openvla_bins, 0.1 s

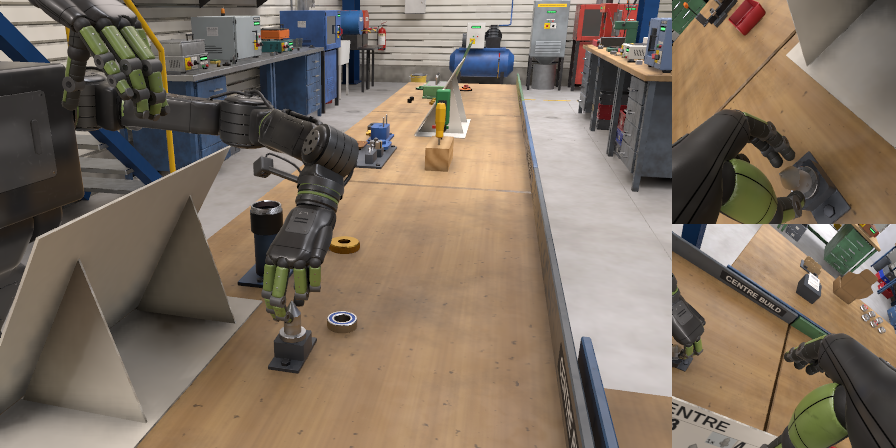R -237 -129 650, 0 94 33, 92 13 -37, 96, tips 15 -12 123, 21 106 124, 4 106 125, -13 107 122, -28 104 102. L -62 112 852, 2 94 33, 41 -31 86, 32, tips 15 -25 124, 24 -72 126, 6 -73 125, -10 -40 65, -21 -39 59. Base. Camera 466, -1 -94 -33

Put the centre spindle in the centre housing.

128 128 128 128 128 128 255 128 128 128 128 128 128 128 128 128 128 128 128 128 128 128 128 130 129 128 128 128 99 128 128 128 128 128 128 128 128 128 128 128 128 128 128 128 128 128 128
